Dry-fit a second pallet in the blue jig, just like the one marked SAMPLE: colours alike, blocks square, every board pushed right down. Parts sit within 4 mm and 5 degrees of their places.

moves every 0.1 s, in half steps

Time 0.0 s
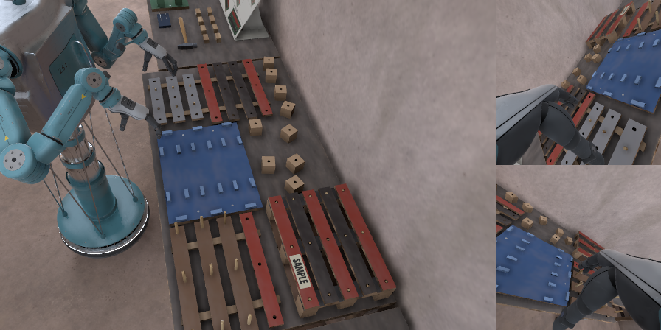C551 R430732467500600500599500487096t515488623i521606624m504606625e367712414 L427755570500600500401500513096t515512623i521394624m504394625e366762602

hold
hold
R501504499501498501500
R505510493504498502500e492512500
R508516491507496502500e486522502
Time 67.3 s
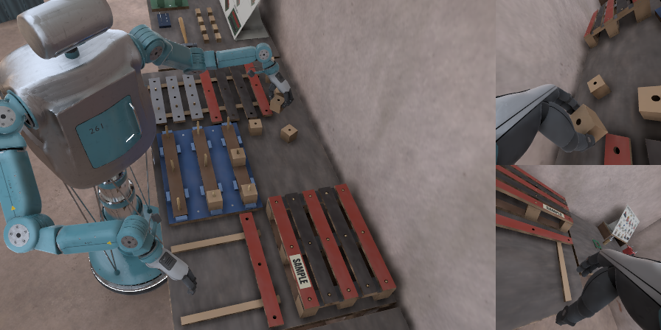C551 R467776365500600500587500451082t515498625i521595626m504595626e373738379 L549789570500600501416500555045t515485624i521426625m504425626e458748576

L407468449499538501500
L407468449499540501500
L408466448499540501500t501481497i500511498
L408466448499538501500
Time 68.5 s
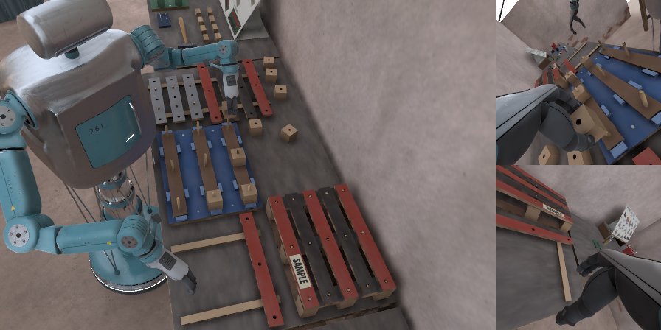C551 R467776365500600500587500451082t515498625i521595626m504595626e373738379 L497774542500600501475499597045t515485624i521426625m504425625e430751581

L499510499
L500504500
hold
hold
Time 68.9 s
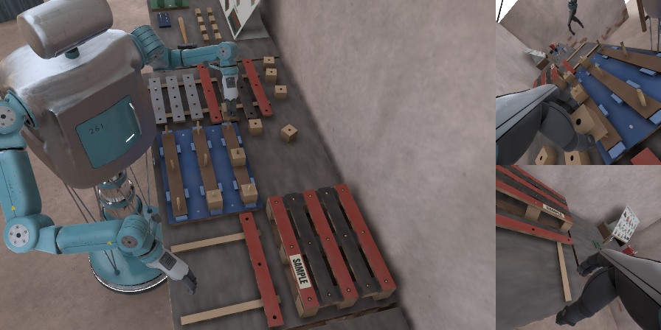C551 R467776365500600500587500451082t515498625i521595626m504595626e373738379 L497776542500600500476499597045t515485624i521426625m504425625e430751581

L499504499499500499500
L499510499
L499516499
L500522500
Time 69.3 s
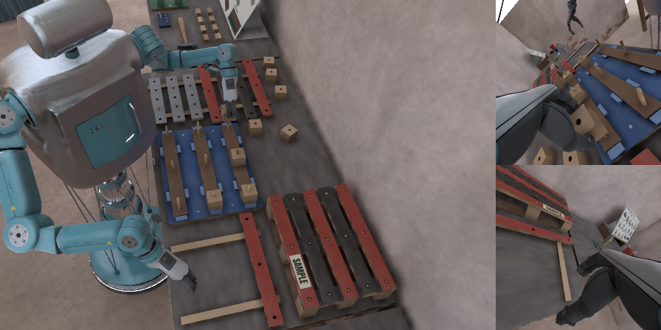C551 R467776365500600500587500451082t515498625i521595626m504595626e373738379 L496778541500600500476500597045t515485624i521426625m504425625e429752580

L500534500
L500544500
L500556500
L500562500
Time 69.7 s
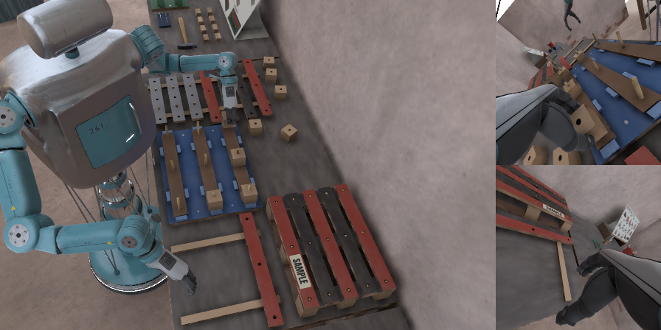C551 R467776365500600500587500451082t515498625i521595626m504595626e373738379 L497789541500600500476500597045t515485624i521426625m504425625e426754578

L500556500e488516481
L500542500
L501524499
L500508500
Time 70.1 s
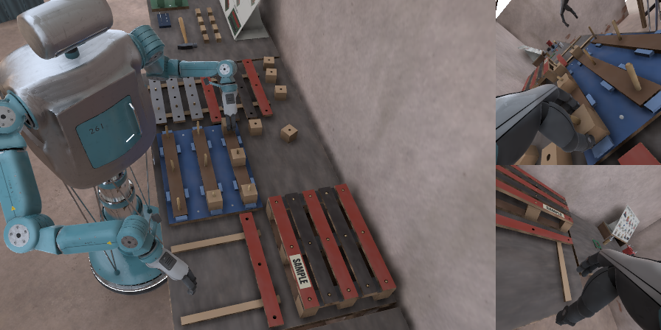C551 R467776365500600500587500451082t515498625i521595626m504595626e373738378 L497796541500600500476500597045t515485624i521426625m504426625e425756575

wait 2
Lt501485498i500509499m500506499
L500500500t500495500i500503500m500502500
Lt500501500i500499500m500499500
L500498500t500501500i500499500m500499500
L499488501t500501500i500498500m500498500
L499478501t500502500i500498500m500498500
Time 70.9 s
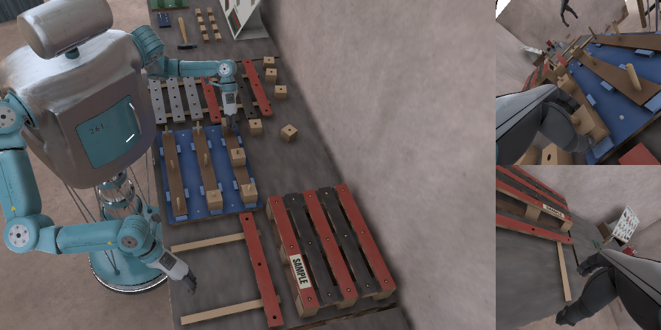C551 R467776365500600500587500451082t515498625i521595626m504595626e373738378 L497795541500600500476500597049t515488624i521424626m504424626e425756576

L500464500t500505500i500493500m500493500
L506456500t500509500i500488500m500488500
L524460500500496500500t500507500i500489500
L547470498500490500500t500504500
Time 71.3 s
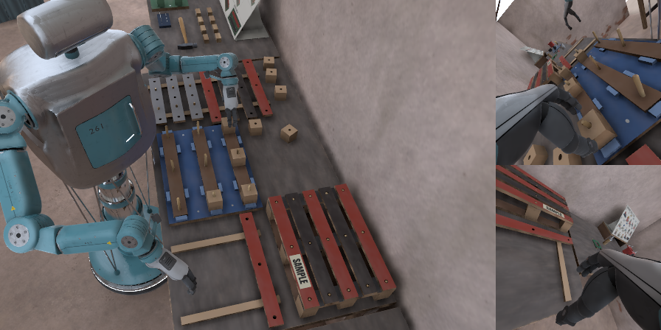C551 R467776365500600500587500451082t515498625i521595626m504595626e373738378 L498787541500600500475500597067t515495625i521413626m504413626e428754578

L574486499500482500500t500501500
L595500498500478500500
L605510498500476500500
L608512498500476500500
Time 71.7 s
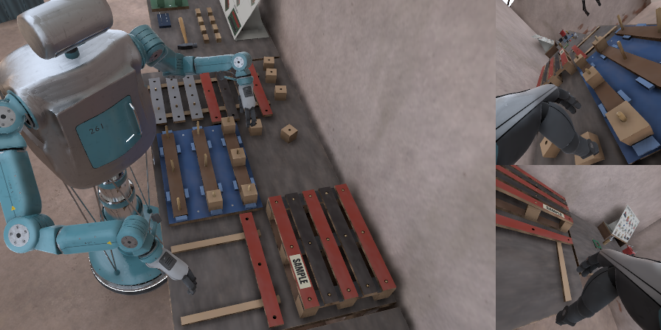C551 R467776365500600500587500451082t515498625i521595626m504595626e373738378 L517786541500600500461500592070t515496625i521411626m504411626e443754576

L608512498500474500500
L609512499500474497500
L609514499500474497500
L606514499501476499500e577486461
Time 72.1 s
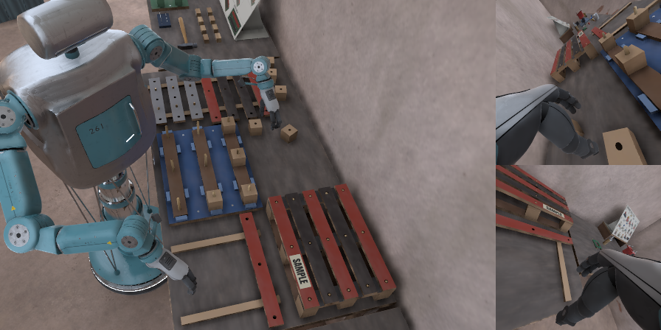C551 R467776365500600500587500451082t515498625i521595626m504595626e373738378 L537788540500600500447500585070t515496625i521411626m504411626e460751571

L603518499501476499500
L595522498500478497500
L568526498500484497500
L541528498501490499500
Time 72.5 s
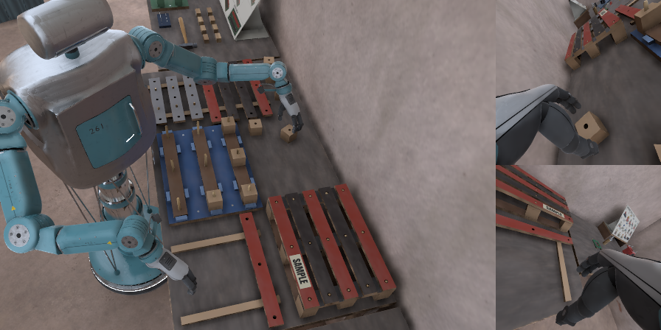C551 R467776365500600500587500451082t515498625i521595626m504595626e373738378 L557792540500600500434500575070t515496625i521411626m504411626e474747562

L517520498
hold
hold
L500500500
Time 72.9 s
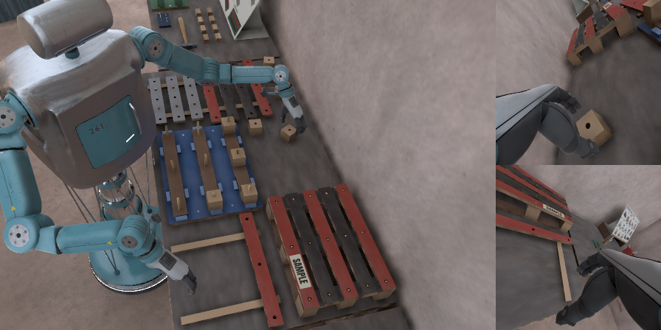C551 R467776365500600500587500451082t515498625i521595626m504595626e373738378 L561795540500600500431500573070t515496625i521411626m504411626e475747561

hold
L501504499t500498500i500501500m500503500
L500528500t500492500i500507500m500508500
L500548500t500489500i500510500m500512500
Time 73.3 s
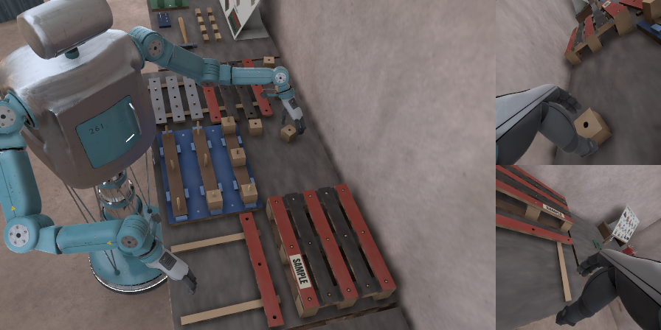C551 R467776365500600500587500451082t515498625i521595626m504595626e373738378 L561799540500600500431500573061t515492625i521415626m504416626e476747560

L500542500t500489500i500510500m500512500
L501522499499500499500t500490500i500511500m500506500
Lt500502500i500506500m500505500
Lt500501499i500501499m500502499
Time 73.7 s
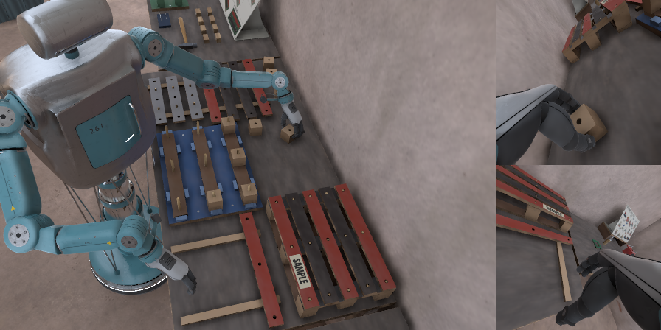C551 R467776365500600500587500451082t515498625i521595626m504595626e373738378 L561803540500600499431501573048t515487625i521424626m504425626e476748558

Lt501490499i499506499m500505499
Lt502477496i499511498m500506498
Lt502471494i499516497m500509498
Lm500509497
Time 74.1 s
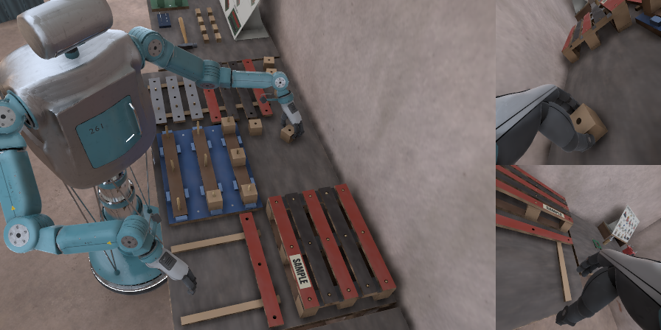C551 R467776365500600500587500451082t515498625i521595626m504595626e373738378 L561803540500600500431501573044t516484624i521425625m504425625e476748558

L499490499i500517496m500511497
L497470497t501475495i500516496
L490452482500502500500t501477496i500515497m500510498
L477444456500506500500t501478496i500514497
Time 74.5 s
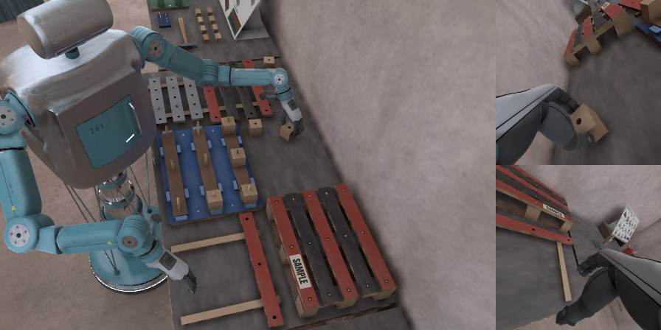C551 R467776365500600500587500451082t515498625i521595626m504595626e373738378 L560798538501600500432500573044t515485624i521426625m504426625e475748560

L460448431500508500500t501479496i500512498m501509498
L447458413499510501500t500480497m501508498
L440466406499512501500t500481497i499511498
L438468406500512500500t500482497
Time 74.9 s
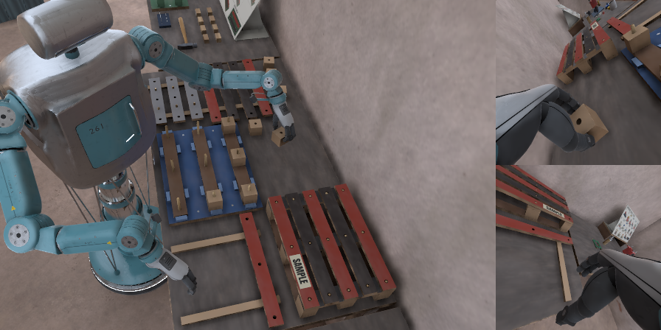C551 R467776365500600500587500451082t515498625i521595626m504595626e373738378 L548788519501600500438500578045t515485624i521426625m505426626e469753560

L436468407500512500500t501482497i499510498m500507498e480522480
L433470407499512501500
L430470410499512501500
L429474414499512501500
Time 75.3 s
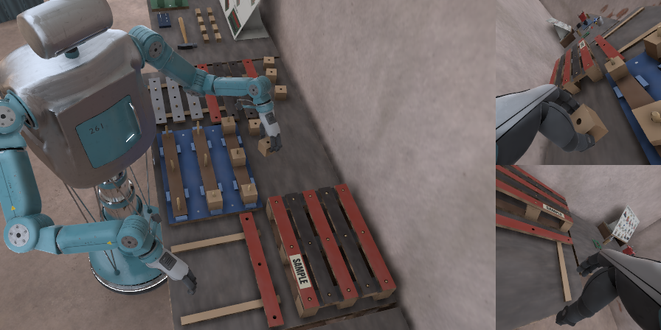C551 R467776365500600500587500451082t515498625i521595626m504595626e373738379 L533781500501600500445500583045t515485624i521426625m504426626e465757556

L426476414499512501500
L424476415500512500500
L420480416500512500500e489520464
L417482419499512501500
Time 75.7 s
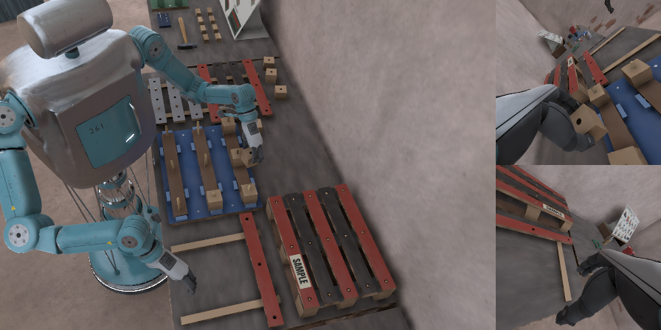C551 R467776365500600500587500451082t515498625i521595626m504595626e373738379 L517777482501600500452500588045t515485624i521426625m504426626e463761551

L417484421499512501500
L414484424500512500500
L411486424500512500500
L409488428499512501500
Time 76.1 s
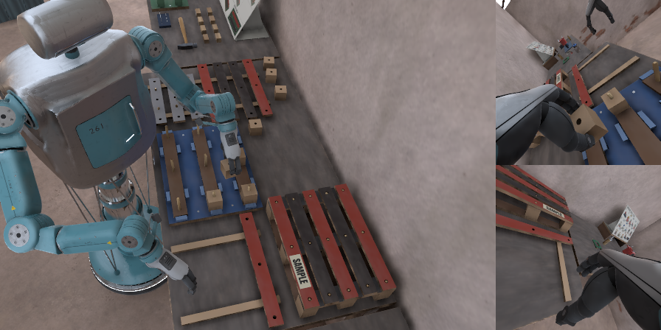C551 R467776365500600500587500451082t515498625i521595626m504595626e373738378 L500774468501600500459500591045t515485624i521426625m504426626e460764542

L406490431500512503500e478516448
L405490432500512500500e475516445
L403492433500512500500e473514446
L402494438499512501500e477512451
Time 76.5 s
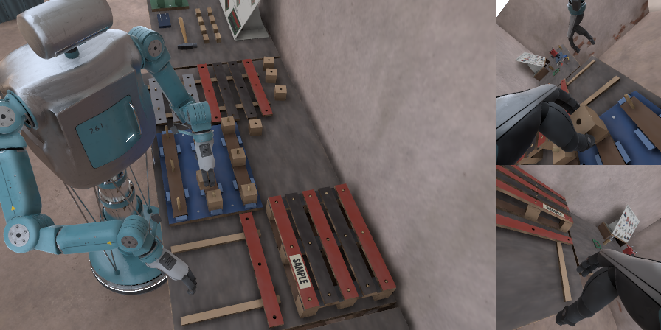C551 R467776365500600500587500451082t515498625i521595626m504595626e373738379 L480772454501600500467500594045t515485624i521426625m504426626e455767531

L403496442499512501500e494504460
L405500445499512501500e498500464
L422508457500510500500e504496478
L448520474e503496495
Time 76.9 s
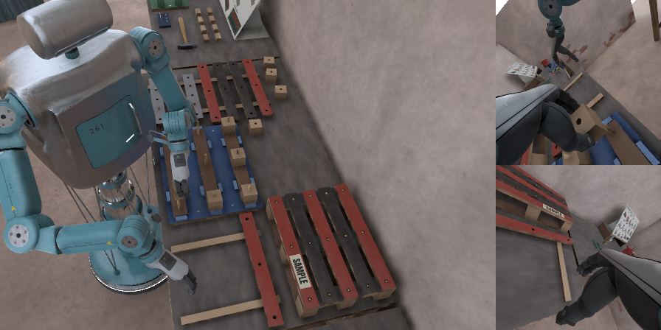C551 R467776365500600500587500451082t515498625i521595626m504595626e373738378 L460773442501600500475500597045t515485624i521426625m504426626e454768524

L475522487
L490516495500502503500
hold
hold
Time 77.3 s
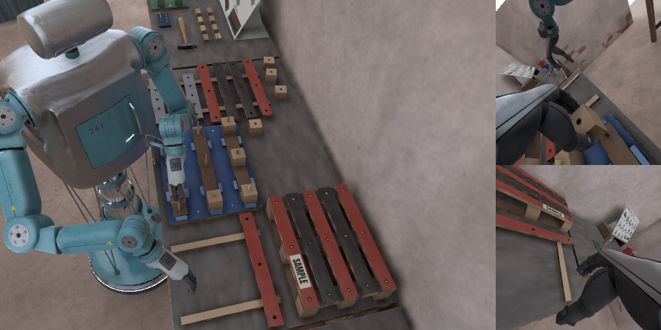C551 R467776365500600500587500451082t515498625i521595626m504595626e373738379 L457776441500600500476500597045t515485624i521426625m504426626e454768525

hold
L500506500499502499500
L499512499
L499518499
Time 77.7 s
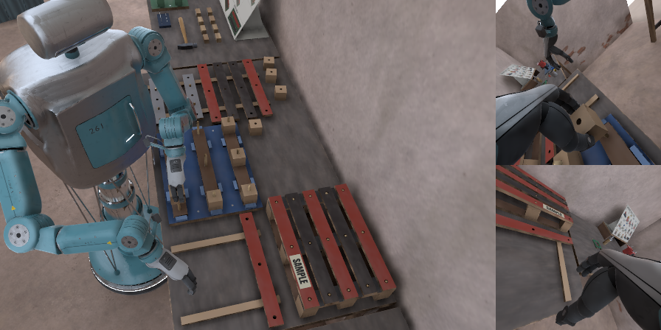C551 R467776365500600500587500451082t515498625i521595626m504595626e373738379 L457778441500600499476501597045t515485624i521426625m504426626e454768526

L499522499
L500532500
L500544500
L499556501
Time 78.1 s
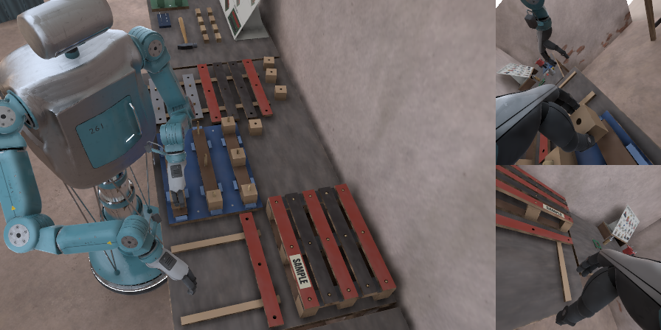C551 R467776365500600500587500451082t515498625i521595626m504595626e373738379 L457785441501600500477500597045t515485624i521426625m504426626e452768529

L499562501
L500556500
L500544500
L500524500
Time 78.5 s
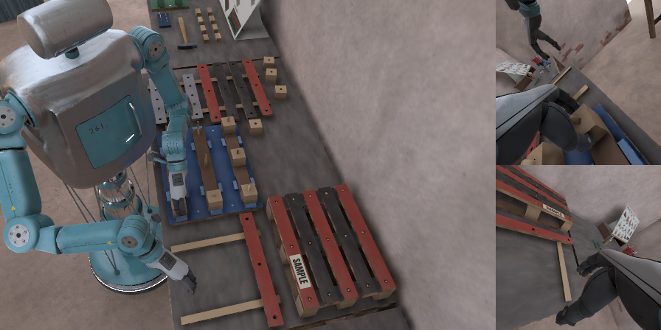C551 R467776365500600500587500451082t515498625i521595626m504595626e373738379 L457796441501600499477501597045t515486624i521426625m504426625e449769534

L500508500
Lt501480497i500510498m500508498
hold
R497500497 Lt501484498i500508499m500506499
R487500485 Lt500495500i500503500m500502500
R475500469 L500502500t500501500i500499500m500499500
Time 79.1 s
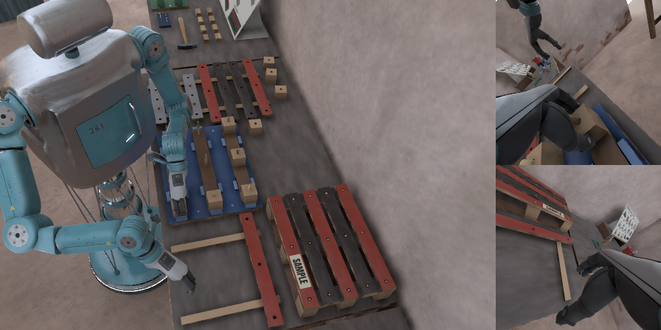C551 R467776365500600500587500451082t515498625i521595626m504595626e372738378 L457796441501600499477501597045t515486624i521426625m504426626e449769534

R459502448 Lt500501500i500499500m500499500
R446502433 L500498500t500501500i500498500m500498500
R436502425 L500488500t500502500i500498500m500498500
R435502424 L500476500t500505500i500493500m500493500
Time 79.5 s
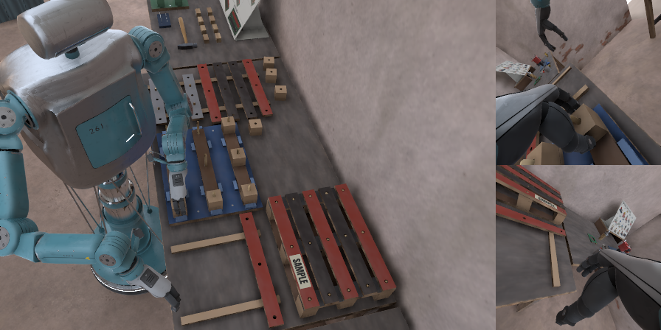C551 R455776351500600500587500452082t515498625i521595626m504595626e362736374 L457795441501600500477501597050t515488624i521423625m504423626e449769534

R435500424 L500464500t500509500i500488500m500488500
R436500425 L506456500t500507500i500489500m500489500
R438502427 L527452503
R443502430 L553452506t501501500
